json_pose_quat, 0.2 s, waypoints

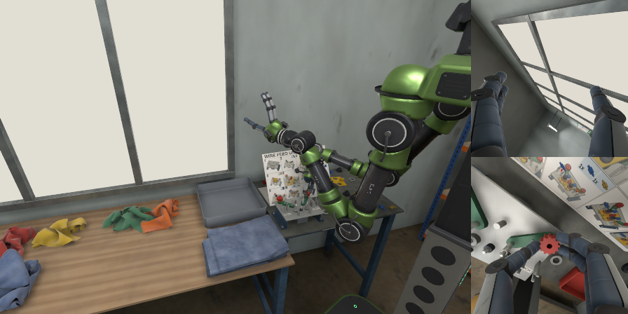R 516 -23 107, 0 0 -100, 38 -93 0, 24, tips 0 -23 145, 12 18 146, -12 19 146. L 562 326 630, 77 16 62, 60 13 -79, 126, tips 0 75 145, 12 -74 147, -12 -74 147. Base. Camera -204 973 924, 73 -52 -45, -58 -81 -1
{"right": {"position": [0.516, -0.023, 0.107], "rotation": [0.001, 0.981, 0.193, 0.002], "gripper": 0.024, "thumb": [0.000, -0.023, 0.145], "index": [0.012, 0.018, 0.146], "middle": [-0.012, 0.019, 0.146]}, "left": {"position": [0.562, 0.326, 0.630], "rotation": [0.699, -0.341, 0.276, -0.565], "gripper": 0.126, "thumb": [0.000, 0.075, 0.145], "index": [0.012, -0.074, 0.147], "middle": [-0.012, -0.074, 0.147]}, "base": [0.000, 0.000, 0.000]}

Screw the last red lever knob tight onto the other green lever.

{"right": {"position": [0.515, -0.022, 0.108], "rotation": [0.002, 0.993, -0.115, 0.001], "gripper": 0.008, "thumb": [0.000, -0.009, 0.139], "index": [0.012, 0.008, 0.142], "middle": [-0.012, 0.006, 0.142]}, "left": {"position": [0.560, 0.326, 0.630], "rotation": [0.699, -0.339, 0.276, -0.565]}}
